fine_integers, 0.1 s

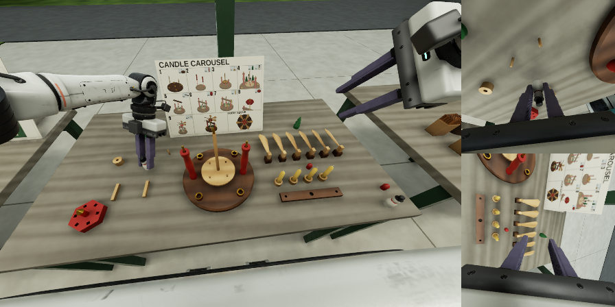R 436 -306 294, 55 6 -83, 83 -2 55, 50. L 483 260 50, -45 22 -87, -44 -90 0, 25. Base. Head -6 52. Camera 145 -7 499, 62 -6 -78, -10 -100 0
43573,-30613,29378,19100,19068,6368,4983,48294,26003,4979,-28484,6615,7598,2484,0,0,0,-981,8997

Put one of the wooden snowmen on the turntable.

43606,-30647,29343,19104,19074,6373,4983,49927,20973,7379,-28981,5279,7734,0,0,-1,-5,-977,8997
